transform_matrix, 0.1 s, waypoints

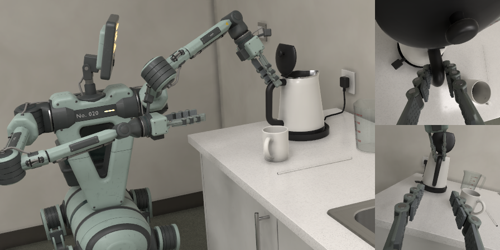R 356 275 142, -11 99 0, 99 11 0, 53. L 320 567 201, 25 45 -86, 94 9 32, 25. Camera 2044 -277 642, -92 28 -28, 32 94 -8
right matrix: 0.002 0.994 -0.111 0.356 0.001 0.111 0.994 0.275 1.000 -0.002 -0.001 0.142; gripper: 0.053
left matrix: -0.226 0.942 0.250 0.320 0.887 0.093 0.452 0.567 0.402 0.323 -0.857 0.201; gripper: 0.025

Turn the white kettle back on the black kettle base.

right matrix: -0.003 0.994 -0.112 0.355 0.006 0.112 0.994 0.275 1.000 0.003 -0.006 0.142
left matrix: -0.226 0.943 0.244 0.320 0.887 0.095 0.452 0.566 0.403 0.319 -0.858 0.200; gripper: 0.000
